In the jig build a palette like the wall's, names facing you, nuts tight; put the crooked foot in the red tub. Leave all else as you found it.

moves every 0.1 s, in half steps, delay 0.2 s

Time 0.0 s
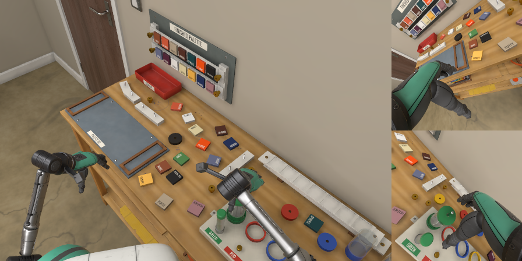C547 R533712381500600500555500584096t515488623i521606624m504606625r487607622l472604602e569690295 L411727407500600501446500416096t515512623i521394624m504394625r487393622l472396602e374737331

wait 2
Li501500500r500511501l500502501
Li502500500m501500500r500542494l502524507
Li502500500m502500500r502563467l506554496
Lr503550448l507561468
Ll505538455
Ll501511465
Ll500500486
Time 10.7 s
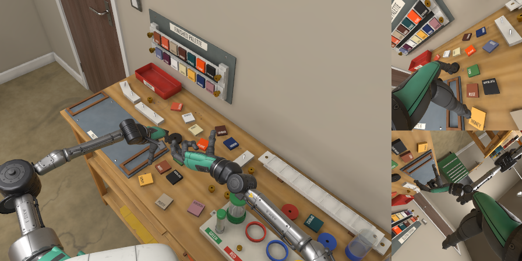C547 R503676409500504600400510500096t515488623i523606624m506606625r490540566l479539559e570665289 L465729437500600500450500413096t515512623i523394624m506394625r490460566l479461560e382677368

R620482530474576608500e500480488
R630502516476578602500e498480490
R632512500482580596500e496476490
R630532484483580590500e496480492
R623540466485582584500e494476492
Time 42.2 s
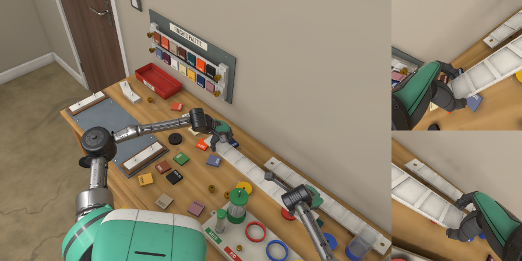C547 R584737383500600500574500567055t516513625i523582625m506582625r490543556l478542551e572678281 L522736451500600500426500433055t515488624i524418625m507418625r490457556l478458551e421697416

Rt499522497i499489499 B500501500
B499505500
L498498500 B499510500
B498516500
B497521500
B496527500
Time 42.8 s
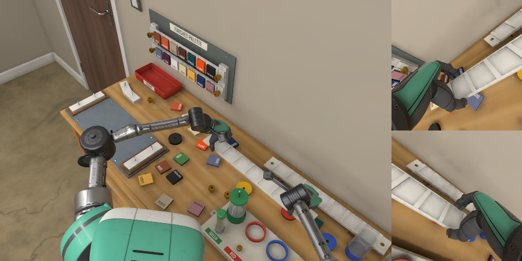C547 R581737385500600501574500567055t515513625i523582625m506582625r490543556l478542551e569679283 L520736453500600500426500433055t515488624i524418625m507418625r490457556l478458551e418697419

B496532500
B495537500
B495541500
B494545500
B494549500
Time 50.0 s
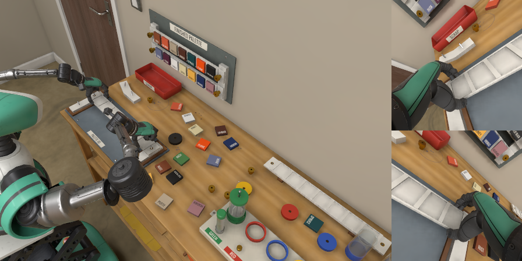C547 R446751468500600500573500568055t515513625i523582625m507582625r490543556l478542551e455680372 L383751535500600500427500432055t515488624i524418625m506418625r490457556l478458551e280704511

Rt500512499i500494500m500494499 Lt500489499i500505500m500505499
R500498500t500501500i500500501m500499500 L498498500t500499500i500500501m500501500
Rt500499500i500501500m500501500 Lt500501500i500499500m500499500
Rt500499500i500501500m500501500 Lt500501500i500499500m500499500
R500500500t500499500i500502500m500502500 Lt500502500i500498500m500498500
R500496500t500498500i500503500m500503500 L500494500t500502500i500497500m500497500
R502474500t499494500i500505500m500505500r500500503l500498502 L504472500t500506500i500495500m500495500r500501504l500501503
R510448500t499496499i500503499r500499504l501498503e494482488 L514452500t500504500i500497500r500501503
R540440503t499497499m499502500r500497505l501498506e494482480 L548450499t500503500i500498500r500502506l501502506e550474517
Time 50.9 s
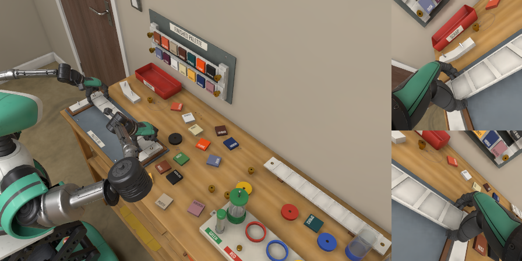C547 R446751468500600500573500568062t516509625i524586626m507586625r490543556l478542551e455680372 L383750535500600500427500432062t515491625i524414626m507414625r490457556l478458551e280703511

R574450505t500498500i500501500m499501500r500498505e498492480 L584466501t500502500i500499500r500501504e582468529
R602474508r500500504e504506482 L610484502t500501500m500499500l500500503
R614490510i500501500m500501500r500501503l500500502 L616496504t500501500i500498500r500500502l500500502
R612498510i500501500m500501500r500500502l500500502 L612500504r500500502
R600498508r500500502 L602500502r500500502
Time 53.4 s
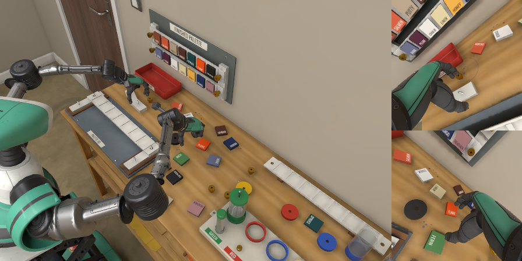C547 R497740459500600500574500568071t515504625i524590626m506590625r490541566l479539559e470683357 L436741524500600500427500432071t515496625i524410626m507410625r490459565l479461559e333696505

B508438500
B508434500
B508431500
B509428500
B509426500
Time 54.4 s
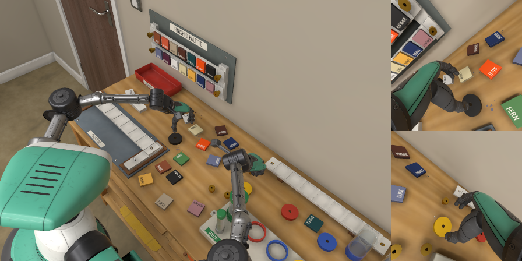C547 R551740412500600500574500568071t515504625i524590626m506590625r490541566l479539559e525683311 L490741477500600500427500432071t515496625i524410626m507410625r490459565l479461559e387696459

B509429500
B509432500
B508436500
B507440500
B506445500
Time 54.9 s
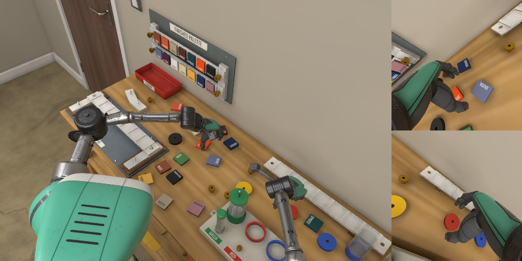C547 R579740389500600500574500568071t515504625i524590626m506590625r490541566l479539559e552683287 L518741454500600500427500432071t515496625i524410626m507410625r490459565l479461559e414696436

B506451500
B505458500
B504464500
B503470500
B503477500
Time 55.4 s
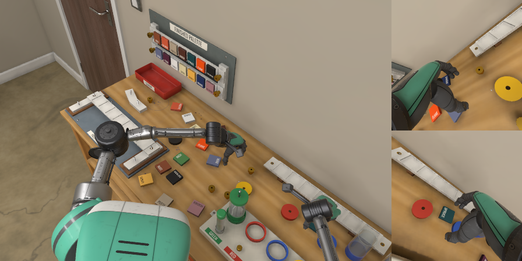C547 R598740373499600500574500568071t515504625i524590626m506590625r490541566l479539559e571683271 L537741438500600500427500432071t515496625i524410626m507410625r490459565l479461559e433696420

B502485500
B501493500
hold
hold
hold
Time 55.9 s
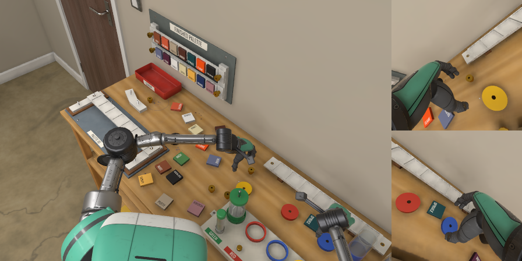C547 R603740368500600500573500568071t515504625i524590626m506590625r490541566l479539559e576683267 L542741433500600500427500432071t515496625i524410626m507410625r490459565l479461559e438696415

hold
hold
hold
hold
R498472500 L522500500
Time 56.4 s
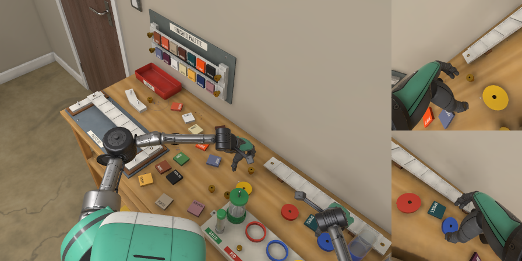C547 R603740368500600500574500568071t515504625i524590626m506590625r490541566l479539559e576683267 L542741433500600500427500432071t515496625i524410626m507410625r490459565l479461559e438696415

R500444500 L550498501
R510414500 L580498501
R524402500e488470508 L598498502
R550406503 L606500502
R574424507 L608500502
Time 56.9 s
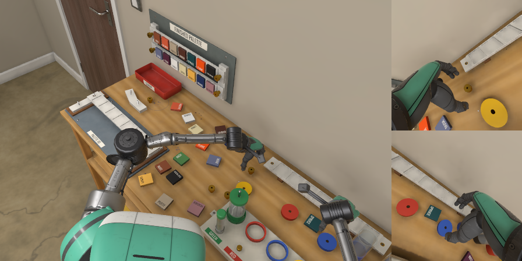C547 R605725369500600500574500568071t515504625i524590626m506590625r490541566l479539559e574679267 L556741434499600499426499432071t515496625i524410626m507410625r490459565l479461559e453696412

R596456508 L604500504502500498500
R608482510 L596500504
R610516510 L568510503
R602542508500502498500 L536522499
R578572507 L512516502
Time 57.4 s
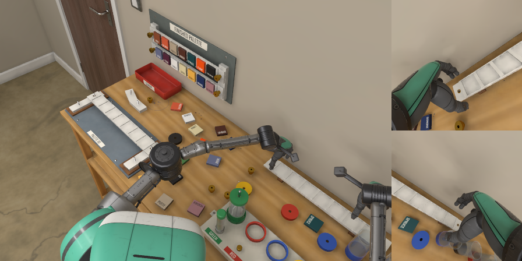C547 R629715371499600500573501568071t515504625i524590626m506590625r490541566l479539559e573681280 L580742435499600499426499432071t515496625i524410626m507410625r490459565l479461559e479699398

R550594505e504544526 L502506502
R526606504e508540502
R510600500
R502580498
R500552500
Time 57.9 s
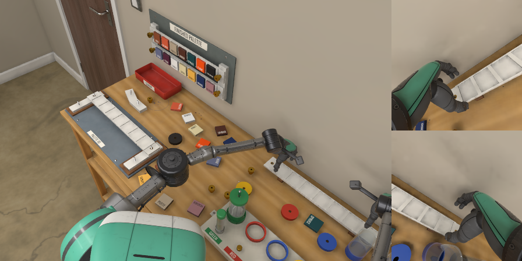C547 R641738372500600499574501567071t515504625i524590626m506590625r490541566l479539559e574692286 L582745435500600500426500432071t515496625i524410626m507410625r490459565l479461559e481700397

R500526500
R498508500
hold
hold
R500520498502500500500 L500520498
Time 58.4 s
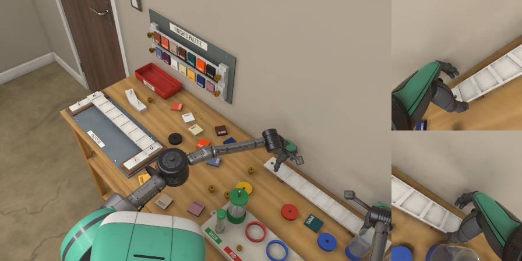C547 R641745372500600500574500567071t515504625i524590626m506590625r490541566l479539559e575695285 L582745435500600500426500432071t515496625i524410626m507410625r490459565l479461559e481700397

R500542496 L502542498e502512500
R502550496 L502550500
R502540498t500502500i500498500m500497500 L502538500t500498500i500501500m500503500
R500522500t500508500i500492500m500492500 L498524500t500493500i500506500m500508500
R498510500t500507500i500494500 L498510500t500489500i500510500m500510500
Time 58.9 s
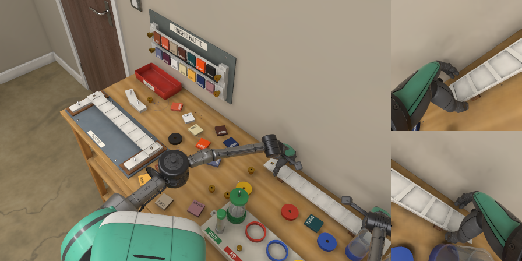C547 R641754371500600500574500567071t515504625i524590626m506589625r490541566l479539559e576699284 L582753435500600500426500432071t515496625i524410626m507411625r490459565l479461559e481703397

Rt500509500i499496500m500496500r500500499 Li500510500m500505500
Rt501522497i499490499m500490498r500500497l500500498 Lt500502500i500503500m499500500
Rt502535492i499483498m500483496l501500497 Lt500495499i499502499m500504499
Rt503536491i499482498m499481496r500500497 Lt501479498i499509499m500511498r500500498l500500498
Rt503536491i498480497m499479495r500500497l501501498 Lt502464493i499516498m500517496r500500497
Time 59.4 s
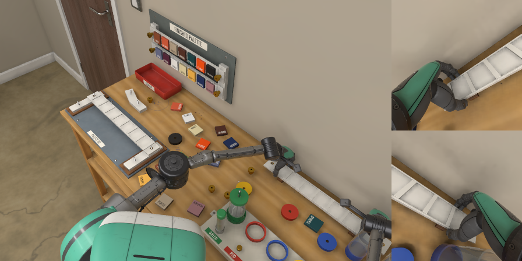C547 R641755371500600500574500567054t515513624i524583625m507583625r490541563l479539557e576700284 L582755435500600500426500432058t515491625i524418626m506418625r490459565l479461559e481704397

Rt502533492i498481497m499480495l500500498 Lt503462491i499518497m499518495l501500497
Rt502529494i499484498m500484497r500500497l500500498 Lt502464491i499519497m499519495r500500497
Rt502524496i499487499m500487498l500500498 Lt502468493i498517498m499518496r500500497l501499498
R500494498t501518497i500491499m500490498r500501497l500501498 L500494500t502474495i499514498m500515497l500500498
R500472498t501515498i500492500m500491499l500501498 L500472500t501478497i499512499m500513498r500499497l500500498
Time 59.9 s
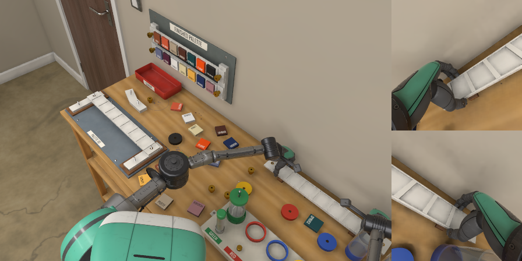C547 R641755371500600500574500567054t515513625i524582625m506582625r490540559l479540554e576700284 L582755435500600500426500432054t515488625i524419625m506419625r490460561l479460556e481704397

R500444500t501514499i500493500m500492499r499501498l500501498 L500444498t501481497i499509499m500511498l500500498
R498416500t500515498i499492499m500491498r499501498e494464504 L498416498t501484498i499508499m499509498r500499497l500499498
R496400500t501520497i499490499m499489498l500501499e490458506 L496402498t501486498i499507499l500499498
R492394502t501523497i499489499m499488498r500501499e488456510 L492394502r500499498l500499498
R480400506t501525496m499487497r500501499e488460508 L482400508t501481498i500508499m500510498
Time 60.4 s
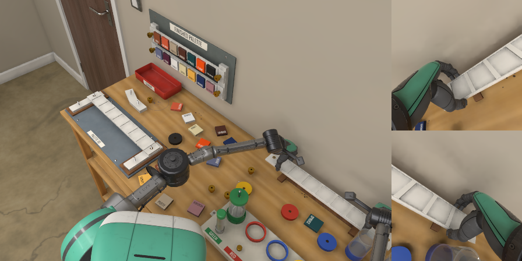C547 R641740371500600501574500567055t515512624i524582625m506582625r490542556l478541551e575693285 L582740435500600500426500432055t515489624i523419625m506419625r490459557l478459552e482698396

R454422521i499489499m500487497e488460500 L454422521t501478497i500509499m500511498r500499499l500499499
R425448533t502524496e492460494 L425448535t501477497i500510499
R403476544 L403476546i499510499
R397490548 L397492548t501478497e399494560
R399498546 L399498546
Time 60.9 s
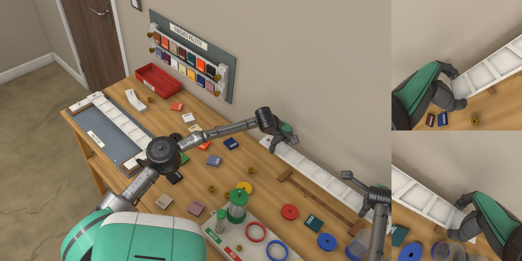C547 R627723377500600501574499567055t515512625i524582625m506581625r490543556l478542551e572684284 L569723441500600500426500432055t515489624i524420625m506419625r490457556l478458551e469690404

R399498546 L399498546
R397500546 L397500546
R397498548e478478528 L397500548
R397498548 L397500548t502479498e412504515
R399498546t501523497m500488498 L399498548
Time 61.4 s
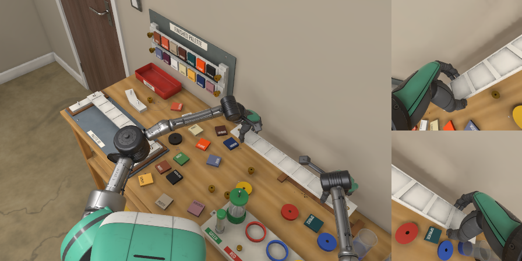C547 R601723390500600501574499567055t515512624i524582625m506581625r490543556l478542551e569679288 L542722453500600501426501432055t515489624i524420625m506419625r490457556l478458551e444692414

R399498544 L399496546
R399500544 L399500546
R399504546e465490549 L399502548
R403512546e461492551 L403510546t502478497
R421536535e469500543 L421536537
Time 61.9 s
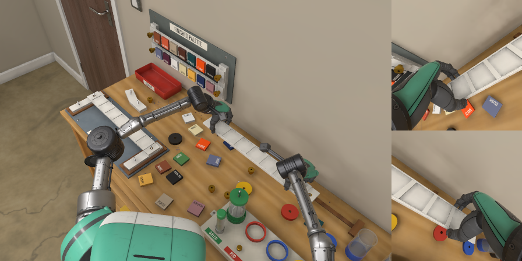C547 R575724402500600501574499567055t515512625i524582625m507582625r490543556l478542551e561675299 L516723465500600500426501432055t515489625i524420625m506420625r490457556l478458551e423695415

R444560525 L442562527
R472564512 L472562512
R492550504 L492548504
R502526498 L500524498
hold
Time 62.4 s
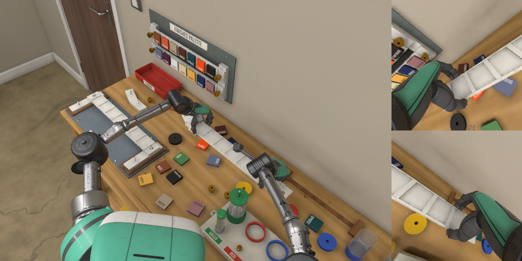C547 R563736408500600501574499567055t516512625i524582625m507582625r490543556l478542551e557678306 L504735471500600500426500432055t515489625i524420625m506420625r490457556l478458551e413700414

L498498498500500500500
hold
hold
hold
L502498500
R502498498
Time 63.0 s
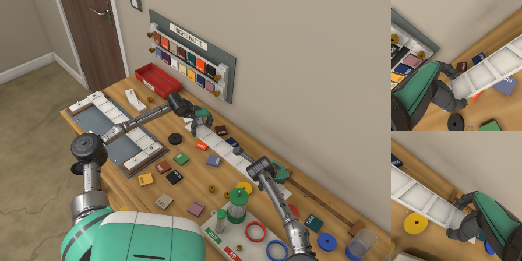C547 R563737408500600501574499567055t516512625i524582625m507582625r490543556l478542551e557678306 L504736471500600500426500433055t516489625i524420625m506420625r490457556l478458551e413701414

hold
hold
hold
B500501500
B499505500
B498511500
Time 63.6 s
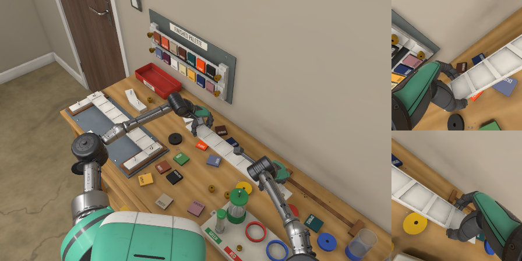C547 R563737408500600501574499567055t516512625i524582625m507582625r490543556l478542551e557679306 L504736471500600500426500433055t516489625i524420625m506420625r490457556l478458551e413701414

B497517500
B497523500
B496529500
B495534500
B494538500
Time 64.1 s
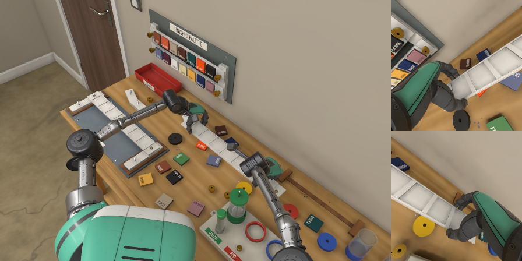C547 R556737414500600501574499567055t516512625i524582625m507582625r490543556l478542551e550678312 L497736477500600500426500433055t516489625i524420625m506420625r490457556l478458551e406701420

B494542500
R498498498 B493547500
B492551500
B491554499
B491556499
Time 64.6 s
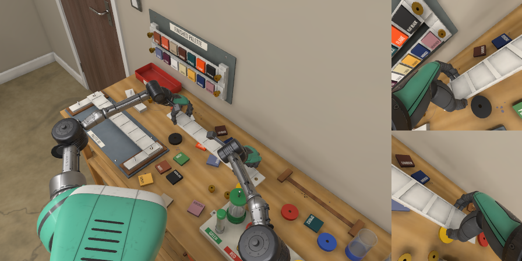C547 R538737428500600501574499567055t516512625i524582625m507582625r490543556l478542551e532678326 L479736491500600500426500433055t516489625i524420625m507420625r490457556l478458551e388701434

B491559500
Rt500522496i500490499m499488497 B491560500
B491561500
B491561500
Lt500478497i500509500 B491561500
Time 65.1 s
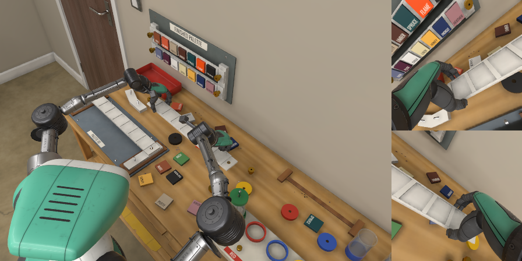C547 R514737447500600501574499567055t516512625i524582625m506581625r490543556l478542551e509678345 L455736510500600500426500433055t516489625i524420625m507420625r490457556l478458551e364701453

B491560500
B491559500
Rt500521497i499491499 B491557500
B491554500
Rm499489497 Lt500480498i499509499 B492551500
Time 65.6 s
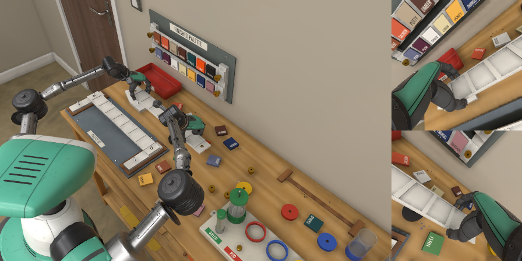C547 R490737466500600501574499567055t516512624i524582625m506581625r490543556l478542551e485678365 L431736530500600500426500433055t516489625i525419626m507419625r490457556l478458551e340701473

Rt500520497 B493547500
Rm500489498 B494543499
Rt500521497 B494538500
Lt501479497 B495534500
B496528500
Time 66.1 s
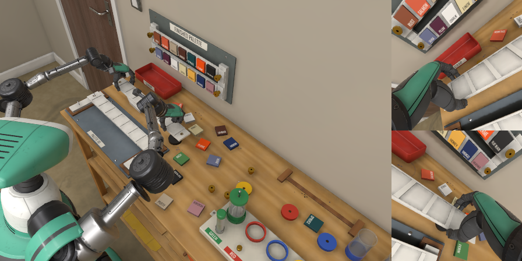C547 R472737481500600501574499567055t516512624i524582625m507581625r490543556l478542551e466678379 L413736545500600500426500433055t516489625i524420626m507420625r490457556l478458551e322701488

B497523500
B497517500
B498512500
hold
hold
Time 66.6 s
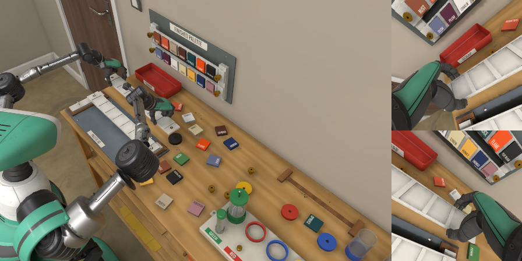C547 R463737488500600501574499567055t516512624i524582625m507582625r490543556l478542551e457678387 L404736552500600500426500433055t516489625i524420626m507420625r490457556l478458551e313701495

hold
hold
hold
hold
R482498484 L482498484
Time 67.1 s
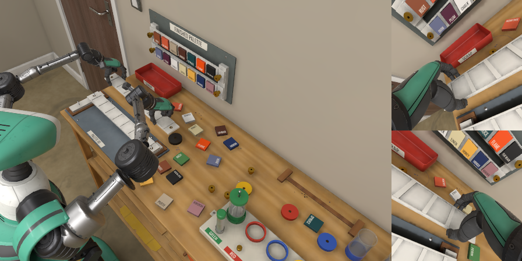C547 R463737488500600501574499567055t516512624i524582625m507582625r490543556l478542551e457678387 L404736552500600500426500433055t516489625i524420626m507420625r490457556l478458551e313701495

R465498469 L463498469
R443496451 L443496451
R431496441e505468468 L429496441
R425498437e500464470 L421498435
R425500437 L421500435
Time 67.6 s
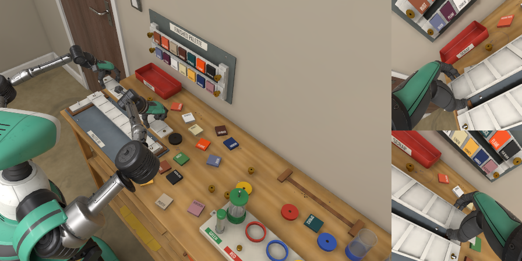C547 R453737480500600501574499567055t516512624i524582625m507582625r490543556l478542551e459674381 L394736544500600501426501433055t516489625i524420626m507420625r490457556l478458551e301703490

R429504439 L427506439
R439510447 L437510447
R461520467498498500500 L459520467498498500500
R484528484 L480526484
R498528496e500506506 L494528496
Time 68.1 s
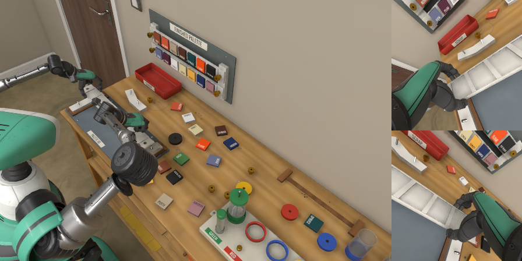C547 R436739467500600502574499567055t516512624i524582625m507582625r490543556l478542551e459669377 L378738530501600501427501432055t516489625i524420626m507420625r490457556l478458551e283706479

R502524500e498502506 L498524500
R502512500 L500514500
hold
R500500498
hold
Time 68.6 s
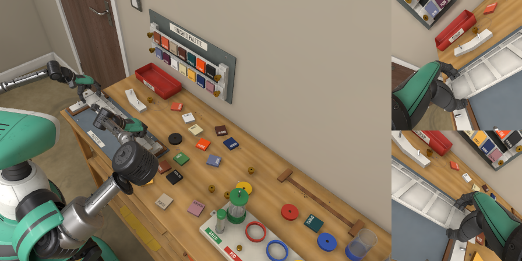C547 R436744466500600501574499568055t516512624i524582625m507582625r490543556l478542551e459670378 L377743529500600500427500432055t516489625i525420626m507420625r490457556l478458551e282706478

R498498498 L498498500
R490498488 L488498490
R478498476 L476498476t501480498i499508499
R467498467 L465498467e470512470
R465498465 L461498465t501480497e467514465
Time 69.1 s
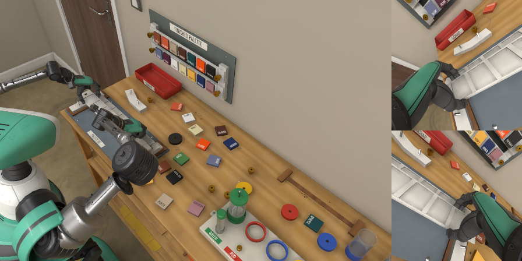C547 R434744464500600501573499568055t516512624i524582625m507582625r490543556l478542551e459669377 L375743527500600500427500432055t516489625i525420626m507420625r490457556l478458551e280707476

R472500470 L468500471t501479497e474512470
R482500480 L478502480
R490502488 L488504490
R496504494 L494506496
R500504498 L498504500
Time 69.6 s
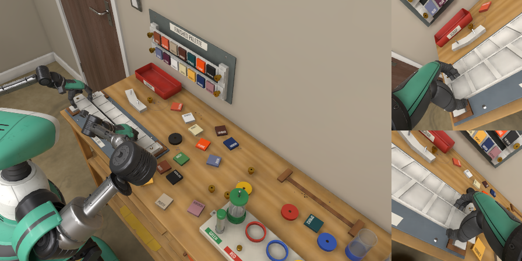C547 R427744458500600501573499568055t516512624i524582625m507582625r490543556l478542551e458668376 L368744521500600501427501432055t516489625i524419626m507420625r490457556l478458551e274709470

R502506500 L498504500
R502506500 L498506500
R500506500 L498506500
L498504500
hold
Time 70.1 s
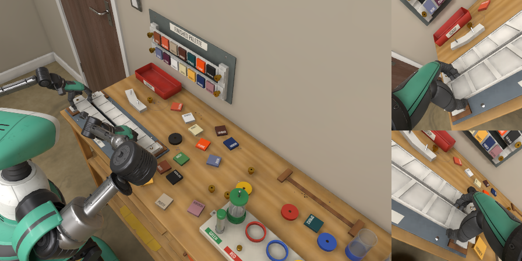C547 R427746458500600501573499568055t516512624i524582625m507582625r490543556l478542551e458668377 L368745521500600500427501432055t516489625i524419626m507420625r490457556l478458551e274709469

R502500498
hold
L500500500
R502508500 L500508500
R502516500 L498516500
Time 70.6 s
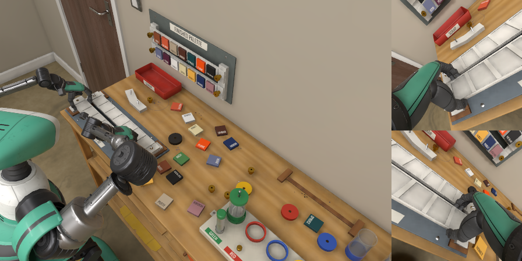C547 R427746458500600501573499568055t516512624i524582625m507582625r490543556l478542551e458668377 L368746521500600500427500432055t516489625i524419626m507419625r490457556l478458551e274709469

R500520500 L498518500
R500518500 L498518500
R500514500e496498504 L498514500
R502510498e494498504 L500510500
R502506498 L500506500
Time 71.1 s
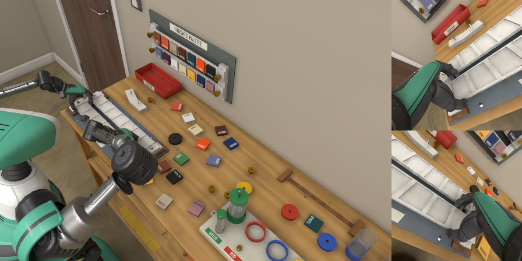C547 R427750458500600501573499568055t516512624i524582625m507582625r490543556l478542551e458670378 L368750521500600500427500432055t516489625i524419626m507419625r490457556l478458551e273709469

hold
hold
R500500500t499516498i499493499m499491498 Lt500485498i499507499m499508498
R500498502t500505500i500498500m500497500 L500498502t500495500i500502500m500503500
Rt500499500i500501500m500501500 Lt500501500i500499500m500499500
Rt500499500i500501500 Lt500501500i500498500
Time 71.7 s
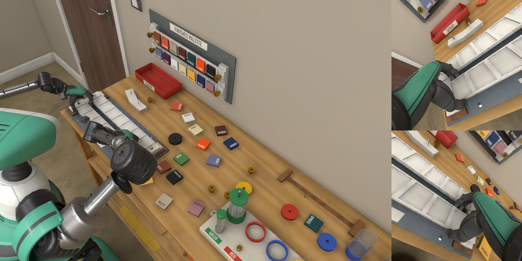C547 R427751458500600501573499568056t516511624i524582625m507582625r490543556l478542551e458670379 L368751521500600500427501432056t516490624i524419626m507419625r490457556l478458551e273709469

Rt500499500i500502500m500502500 Lt500501500i500498500m500498500
R502494498t500498500i500502500m500502500 L500494498500502500500t500502500i500497500m500497500
R506476494t500494500i500505500m500506500r500499501l500499501 L502474498t500505500i500494500m500494500r500501501l500501501
R516454488500496500500t499495500m500504500r500497503l500500503 L510452496t500502500i500497500m500497500r500502503
R539448465500488500500t499497500r500498506l500499504 L542450481500504500500t499499500i499499500r500502506l501502505
R567452443500478500500t499500500i499501500e546492389 L575464465500508500500t499497500i499502500m500503500r500501509l501502508
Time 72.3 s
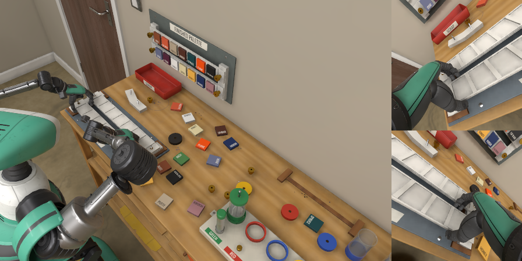C547 R428748457500600501573499568066t516506625i524587625m507587625r490542556l478541552e459668375 L368747521500600500426500433066t516495625i525414626m507414626r490458557l478459551e274709470

R583456429500474500500r500500503l501498505e548504367 L599482452498512502500t499496500i499501500m499502500
R585458427500474500500r500500502l501498503e542516359 L605492450500512502500t500488500i499506500m499506499r500500502l501500502
R583458429498474500500r500500502l501499503e532530363 L603500452500512500500t500496500i500504500m500503500r500500501l500500501
R581456431498474500500r500500502e520538368 L601500452500512498500t500496500i500504500m500505500
R583456429498474500500r500500502e510546374 L601500452500512500500t500498500m500502500
